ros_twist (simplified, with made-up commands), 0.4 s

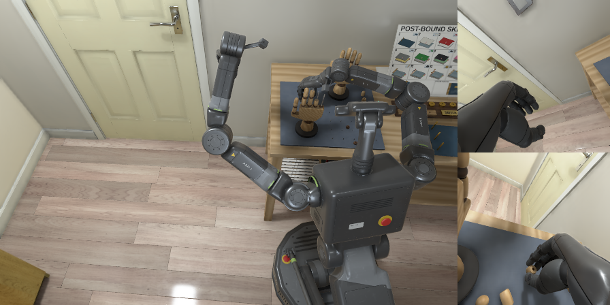R 609 23 834, -5 5 -100, 63 78 0, 10, tips 14 35 125, 22 59 127, 3 60 128, -13 69 121, -28 71 109. L 567 353 1101, 0 0 -100, -100 0 0, 29, tips 15 -25 124, 21 -69 125, 4 -69 125, -12 -70 122, -28 -72 109. Base. Camera -347 490 1917, 56 -6 -83, -16 -99 -4

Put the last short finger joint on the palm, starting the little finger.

right_twist: {linear: {x: -0.054, y: -0.016, z: 0.182}, angular: {x: -0.02, y: -0.01, z: -0.53}}
right_gripper: {position: 0.000}
right_thumb: {thumb_x: 0.002, thumb_y: 0.011, thumb_z: -0.005}
right_index: {index_x: 0.000, index_y: 0.000, index_z: 0.000}
right_middle: {middle_x: 0.000, middle_y: 0.000, middle_z: 0.000}
right_ring: {ring_x: 0.000, ring_y: 0.000, ring_z: 0.000}
right_little: {little_x: 0.000, little_y: 0.000, little_z: 0.000}
left_twist: {linear: {x: -0.001, y: 0.000, z: 0.000}, angular: {x: 0.00, y: 0.00, z: 0.00}}
left_gripper: {position: 0.029}
left_thumb: {thumb_x: 0.000, thumb_y: 0.000, thumb_z: 0.000}
left_index: {index_x: 0.000, index_y: 0.000, index_z: 0.000}
left_middle: {middle_x: 0.000, middle_y: 0.000, middle_z: 0.000}
left_ring: {ring_x: 0.000, ring_y: 0.000, ring_z: 0.000}
left_little: {little_x: 0.000, little_y: 0.000, little_z: 0.000}
cmd_vel: {linear: {x: 0.000, y: 0.000}, angular: {z: 0.000}}
